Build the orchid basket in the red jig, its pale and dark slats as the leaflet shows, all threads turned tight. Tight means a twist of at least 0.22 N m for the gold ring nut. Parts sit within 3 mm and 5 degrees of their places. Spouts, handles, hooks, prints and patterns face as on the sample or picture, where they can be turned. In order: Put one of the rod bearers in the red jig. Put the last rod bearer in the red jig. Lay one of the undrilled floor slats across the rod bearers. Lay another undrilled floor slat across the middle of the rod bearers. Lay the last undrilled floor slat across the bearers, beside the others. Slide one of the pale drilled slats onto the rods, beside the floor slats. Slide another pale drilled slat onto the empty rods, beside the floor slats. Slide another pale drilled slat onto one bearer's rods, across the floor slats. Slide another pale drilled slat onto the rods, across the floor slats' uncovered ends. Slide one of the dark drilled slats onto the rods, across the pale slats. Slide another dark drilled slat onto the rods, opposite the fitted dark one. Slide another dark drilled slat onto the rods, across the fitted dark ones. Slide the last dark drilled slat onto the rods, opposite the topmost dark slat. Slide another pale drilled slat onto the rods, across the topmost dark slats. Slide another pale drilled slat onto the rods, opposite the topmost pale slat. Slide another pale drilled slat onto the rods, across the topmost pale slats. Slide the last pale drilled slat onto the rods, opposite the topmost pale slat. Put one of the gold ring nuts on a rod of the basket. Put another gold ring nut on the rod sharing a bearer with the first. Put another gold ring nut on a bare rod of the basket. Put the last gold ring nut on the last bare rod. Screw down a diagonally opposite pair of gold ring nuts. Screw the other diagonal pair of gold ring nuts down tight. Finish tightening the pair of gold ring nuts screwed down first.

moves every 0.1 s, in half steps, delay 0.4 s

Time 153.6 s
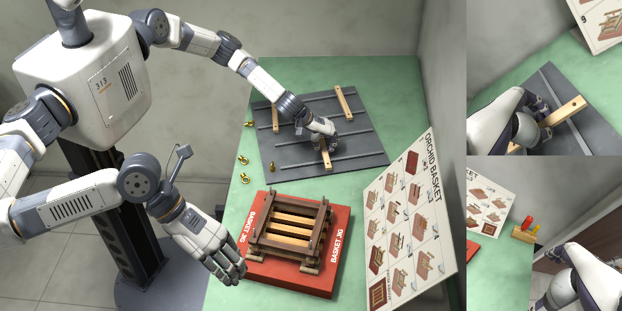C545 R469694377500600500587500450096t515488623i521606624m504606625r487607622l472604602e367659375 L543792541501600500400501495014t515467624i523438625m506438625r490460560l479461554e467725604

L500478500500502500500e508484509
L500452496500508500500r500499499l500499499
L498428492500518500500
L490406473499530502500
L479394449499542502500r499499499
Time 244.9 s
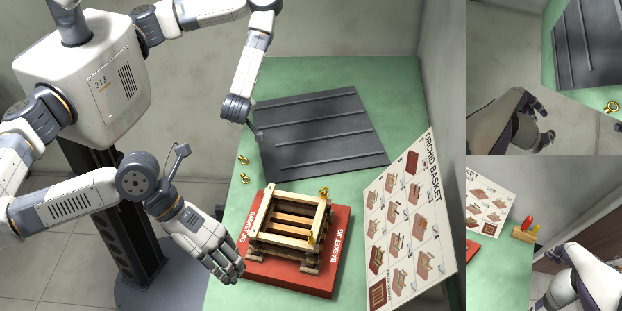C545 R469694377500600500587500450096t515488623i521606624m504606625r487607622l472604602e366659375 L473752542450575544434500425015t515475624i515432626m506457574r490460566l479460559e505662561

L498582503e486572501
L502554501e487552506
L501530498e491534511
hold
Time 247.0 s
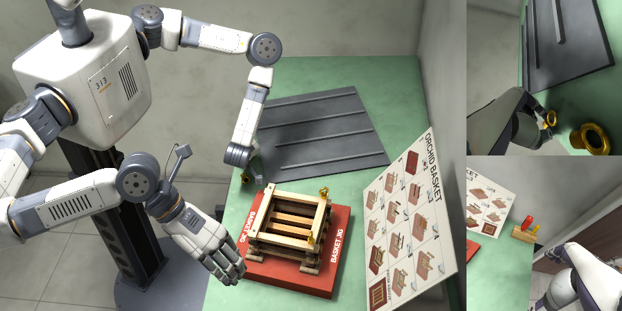C545 R469694377500600500587500450096t515488623i521606624m504606625r487607622l472604602e366659375 L473798544456578544429500430006t515469625i516439626m506457574r490460566l479460559e500701557

L500494500m500500497r500500497
L501488498m500500497r500500497l500500498
L507476500m500500497l500499498
L512468503m500500497r500499497l500499498
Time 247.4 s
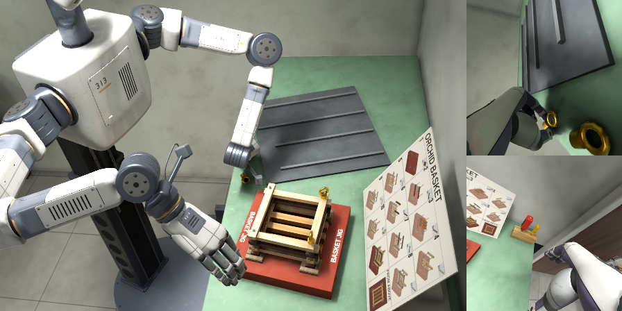C545 R469694377500600500587500450096t515488623i521606624m504606625r487607622l472604602e366659375 L473798544456578544429500430005t515469624i516442625m506457572r490460564l479460558e500701557

L513450501498504496500
L511428497492510491500m500500497l500500498
L507404481479524484500m500499498r499499499e516430521
L502386460469536478500t500492498i501507498m500499498r499499499e517416514
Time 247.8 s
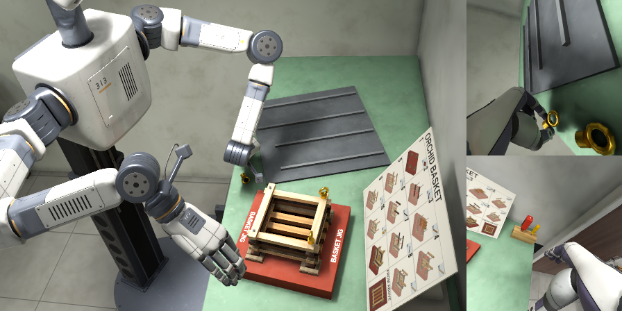C545 R469694377500600500587500450096t515488623i521606624m504606625r487607622l472604602e366659375 L473795544456578544429500430005t516469624i516441625m507456568r491460561l479460555e500699557

L500386433458546473500t500491498i501508498m500499498r499499498l500499499
L501400410452550472500t500489497i501510497r500499498l500499499
L503424395445552475500t501488496i502511496
L506442390442554480500t501487496i502513496m500500499r500499499l500500499e500478507
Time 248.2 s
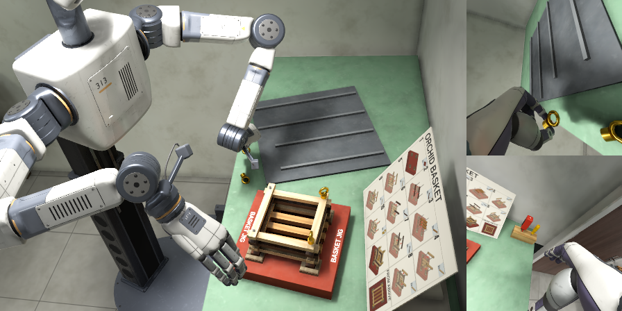C545 R469694377500600500587500450096t515488623i521606624m504606625r487607622l472604602e366659375 L476780542467585541422499438005t516469624i516441625m507456565r490459558l478459553e503690562

L507458388438556487500e495508545
L508472391437556493500i502513495e486540584
L512482391435556497500t502487496e478548603
L516488392435554501500e474534596
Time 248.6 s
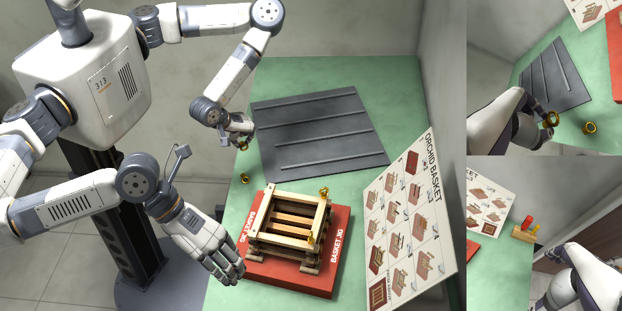C545 R469694377500600500587500450096t515488623i521606624m504606625r487607622l472604602e366659375 L477764527490597521407499463005t515468624i516442625m507455564r490458557l478459552e505677561

L519492386435554509500e477514577
L521498380436554514500e484508555
L523504377439556522500e487518530
L523508372440556528500e494536499
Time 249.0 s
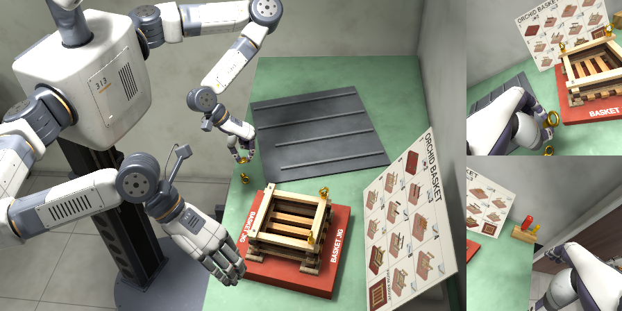C545 R469694377500600500587500450096t515488623i521606624m504606625r487607622l472604602e366659375 L479757500496597476400497506004t515468624i516442625m507455563r490457556l478459551e503681573

L524510371447554532500
L522510370453550533500
L521512380464540530500
L518514397472530525500
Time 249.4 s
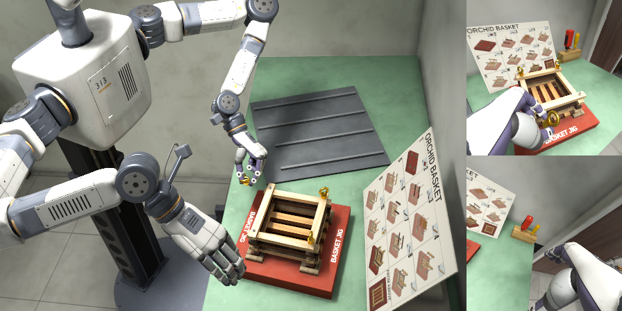C545 R469694377500600500587500450096t515488623i521606624m504606625r487607622l472604602e366659375 L481755479476581447407497538004t516468624i516442625m507455563r490457556l478459551e500684583

L514518427483518518500
L508522458489510512500
L506520482
Lt501490497i501507497r500500499
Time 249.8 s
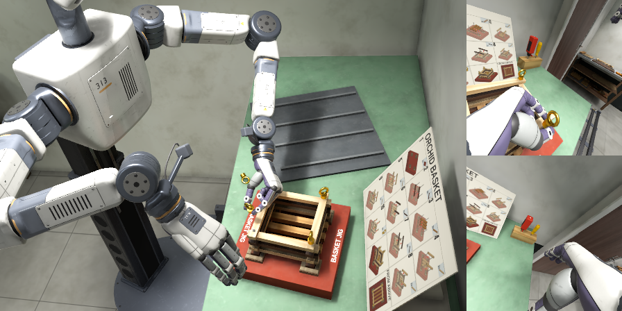C545 R469694377500600500587500450096t515488623i521606624m504606625r487607622l472604602e366659375 L484756451439552440428496569004t516468624i516442625m507455563r490457556l478459551e500695573

Lt501494498i500504499
Lm500500501r500500501l501500501
L500500500
Lt500495499
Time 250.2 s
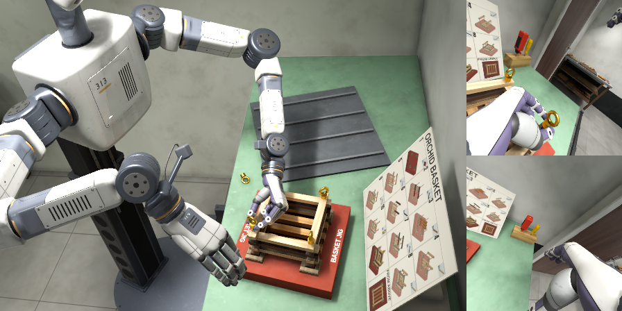C545 R469694377500600500587500450096t515488623i521606624m504606625r487607622l472604602e366659375 L485758443432544442434496575004t516468624i516442625m507455563r490457556l478459551e498704564

hold
L500502500491500499500
L498504499480502498500
L497508501479500497500
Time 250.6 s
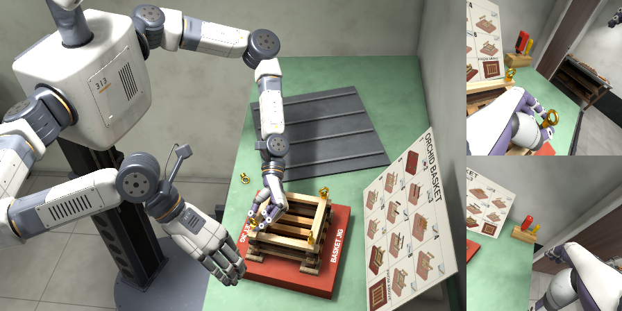C545 R469694377500600500587500450096t515488623i521606624m504606625r487607622l472604602e366659375 L485759443432544441433496574005t516467624i516440626m507455564r490457557l478459552e498705564

L499508502
L499510502
L500510500497500501500
L500512500
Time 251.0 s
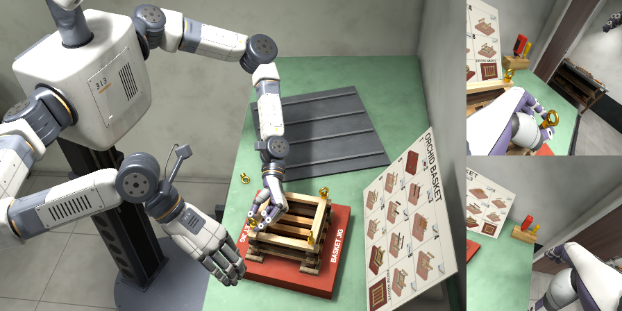C545 R469694377500600500587500450096t515488623i521606624m504606625r487607622l472604602e366659375 L485759443432540438434502575005t515468624i516441626m507455564r490457557l478459552e495710566

L500512500
L500508500
Li501507498m500501501r500501501l500500501
L500502500
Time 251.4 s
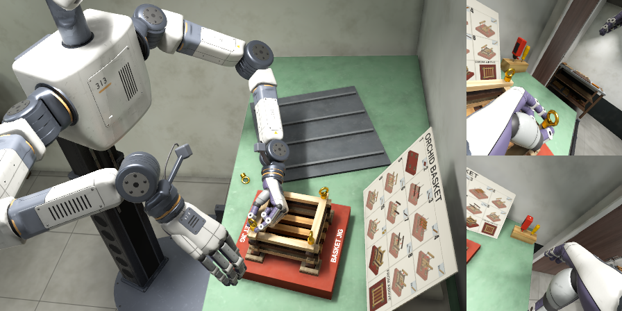C545 R469694377500600500587500450096t515488623i521606624m504606625r487607622l472604602e366659375 L485761443432538437433506574005t515468624i516441626m507455564r490457557l478459552e492716567

hold
hold
Lt500496499i501505499
Lt500499500i500501500
Lt500501500i500499500
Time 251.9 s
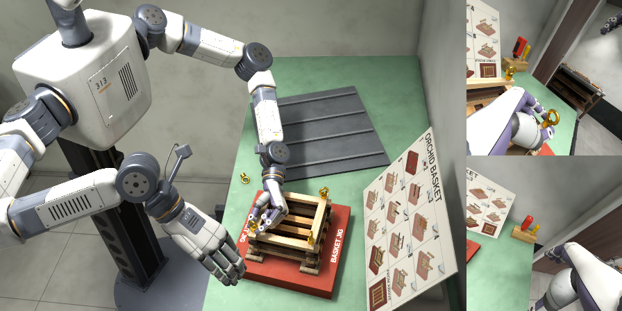C545 R469694377500600500587500450096t515488623i521606624m504606625r487607622l472604602e366659375 L485762443432537436433506574004t516468624i516440626m507456565r490458558l478459553e491717567

Lt500504500i500497500
Lt499506500i499494500
Lt499507500i499491499m500501504r500502503l500500502
Lt499503500i499494499m500501505r500501505l501503503
Lm500500503r500500504l501502504
Lm500500502r500499503l500500503
Li500501500m500500502r500500502l500500503
L502496501r500500502
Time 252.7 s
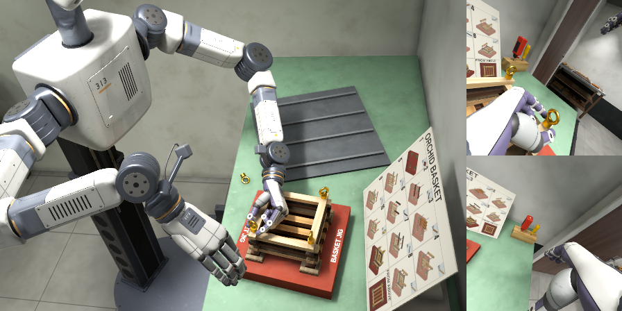C545 R469694377500600500587500450096t515488623i521606624m504606625r487607622l472604602e366659375 L485763443432537436433506574013t516474624i515434626m507456566r490459559l478459553e491717567

L508488509m499500502
L515472518503500499500m499500502r500501501l501500501
L514448527505496496500m500500502r500501501
L507430539510490490500m500500502
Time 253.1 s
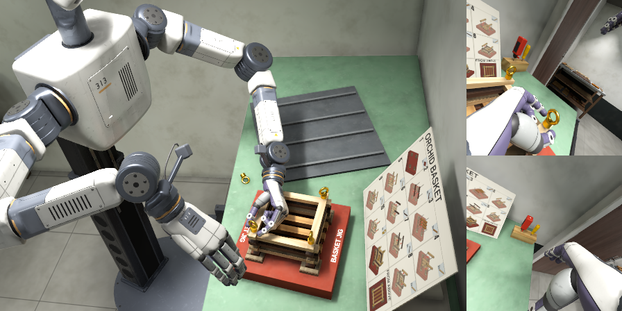C545 R469694377500600500587500450096t515488623i521606624m504606625r487607622l472604602e366659375 L485762443432537436433506574015t515474624i515431625m507457570r490459564l478460558e491717567

L492432569525478477500
L477444600538466466500m500499502
L469464621549458464500e521358563
L468482623556454463500e514382531
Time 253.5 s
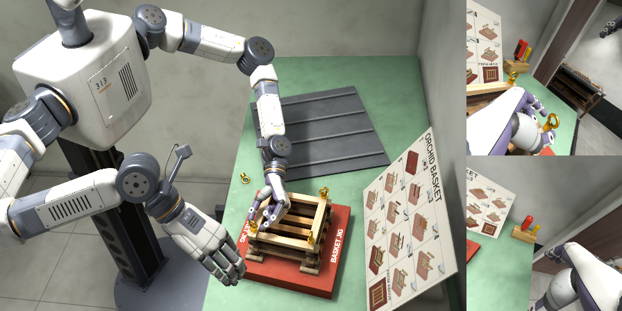C545 R469694377500600500587500450096t515488623i521606624m504606625r487607622l472604602e366659375 L487757446433539436433505574015t515474624i515432625m506457572r490460566l479461559e494712570

L471492617561452466500e513412501
L471498610566452469500e518444469
L472500604570454476500e524460435
L474500601572454479500e528472408
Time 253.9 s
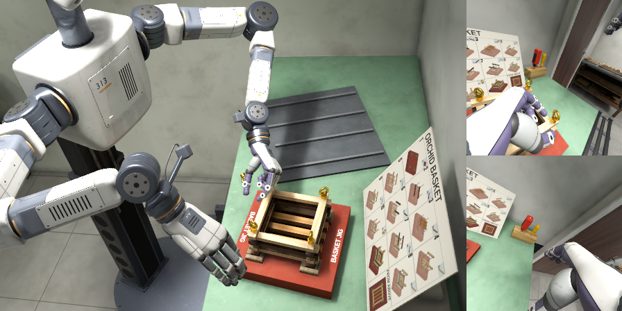C545 R469694377500600500587500450096t515488623i521606624m504606625r487607622l472604602e366659375 L485748459452559435422505563015t515474624i515432625m506457574r490460566l479461559e499689584

L477506600574454485500e523484388
L479514596575454490500e517500387
L480534590575454497500e509524397
L481558584575454502500e502534397
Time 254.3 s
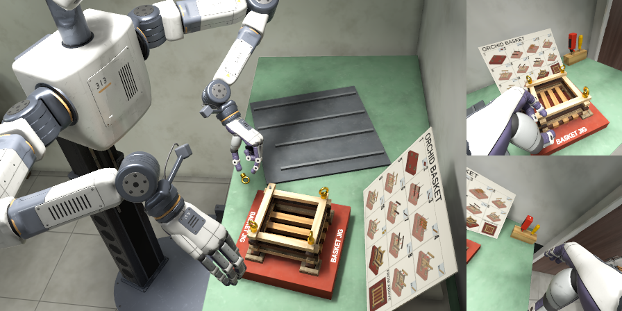C545 R469694377500600500587500450096t515488623i521606624m504606625r487607622l472604602e366659375 L480747486489591460405503533015t515474624i515432625m506457574r490460566l479461559e502676580

L487588571574454508500e494538395
L490610557572454512500e488544396
L497628537564456516500e480568415
L498632524554464518500
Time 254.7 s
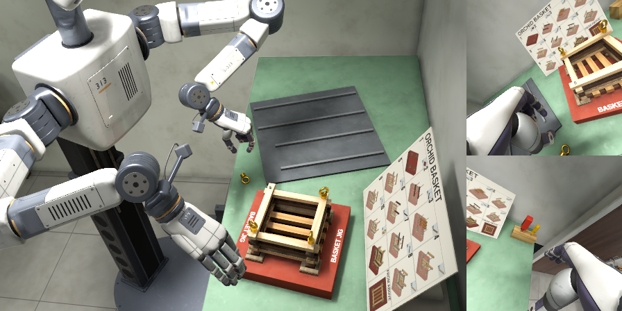C545 R469694377500600500587500450096t515488623i521606624m504606625r487607622l472604602e366659375 L477750507502600505400502503015t515474624i515432625m506457574r490460566l479461559e505675561

L499618513534476513500
L498596508516490505500
L500566504
L498544503500500500500
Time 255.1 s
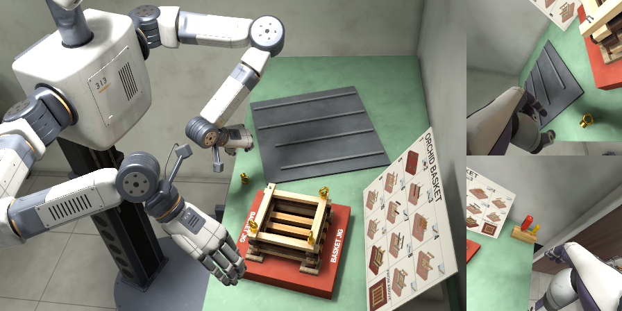C545 R469694377500600500587500450096t515488623i521606624m504606625r487607622l472604602e366659375 L475765520490589545403501477015t515474624i515432625m506457574r490460566l479461559e503685543

L500522500
hold
hold
hold
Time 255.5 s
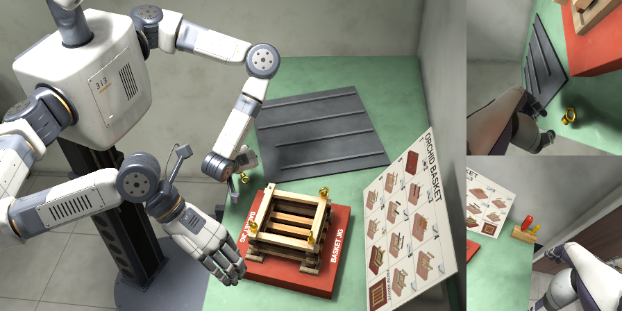C545 R469694377500600500587500450096t515488623i521606624m504606625r487607622l472604602e366659375 L474788523477576560407501463015t515474624i515432625m506457574r490460566l479461559e498699537

hold
hold
hold
L501498498
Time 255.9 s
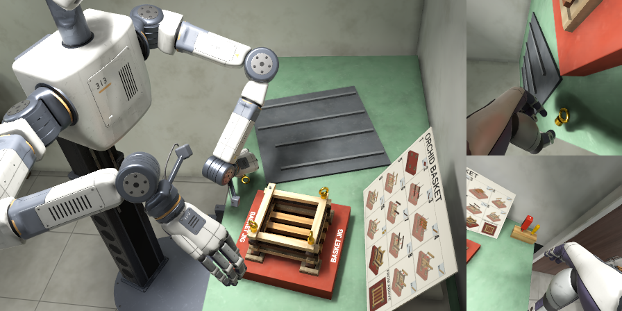C545 R469694377500600500587500450096t515488623i521606624m504606625r487607622l472604602e366659375 L474791523477577560407500463015t515474624i515432625m506457574r490460566l479461559e497701537

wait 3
L499508502
L499518502
L499528502497502501500e494510494
L499530502t500496500i500504500
L500528500
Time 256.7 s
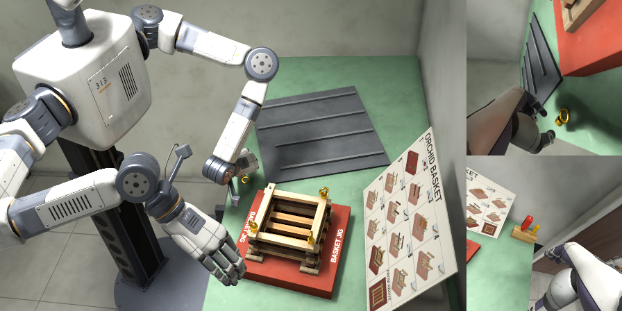C545 R469694377500600500587500450096t515488623i521606624m504606625r487607622l472604602e366659375 L474790523477577560407500463015t515474624i515432625m506457574r490460566l479461559e497701537

L500522500t500496500i500504500
L500512500t500497500i500504500
Lt500497500i501504500
Lt500497500i501504500
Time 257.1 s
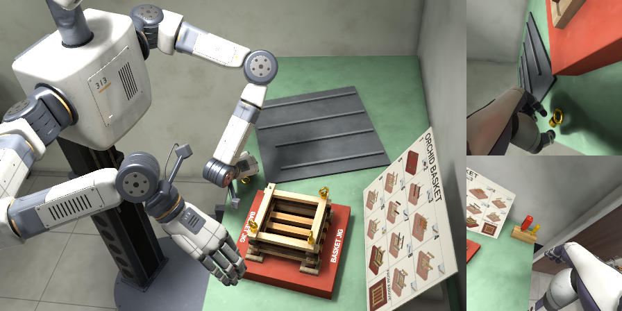C545 R469694377500600500587500450096t515488623i521606624m504606625r487607622l472604602e366659375 L474795523477577559407500464014t515474624i515432625m506457574r490460566l479461559e496703536

Lt500497500i501504500
Lt500499500i500502500
Lt500494498i500507498m500500498r500500499l500500499
Lt501488496i501512496m500500497r500500497l500500497
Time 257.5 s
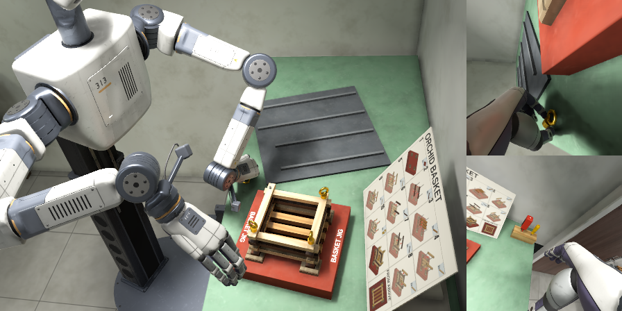C545 R469694377500600500587500450096t515488623i521606624m504606625r487607622l472604602e366659375 L474798523477577559407500464007t515469624i515437625m506457574r490460566l479461559e496704536

L500496500t501487495i502513495m500500497
L500490500t501486496i502514495m500500497r500500497l501500497
L500478500m500500497r500500497l501499498
L500468500498500499500m500500497l501499498
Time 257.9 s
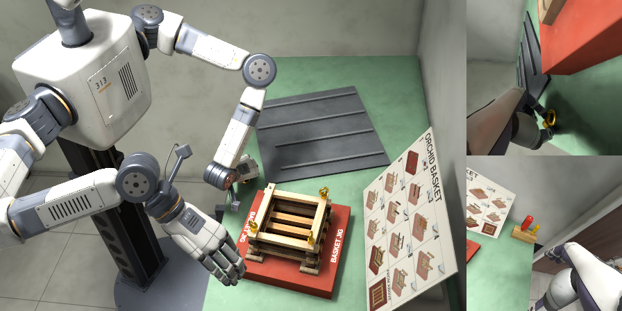C545 R469694377500600500587500450096t515488623i521606624m504606625r487607622l472604602e366659375 L474798523477577559407500464006t515468624i516439626m506456574r490460566l479461559e496704536

L500450500489504496500m500500497r500500497l500500498
L500432500475512490500e527444529
L502412497458520485500m500500497r500499497l500500498e533424547
L504400493443526483500e534412566
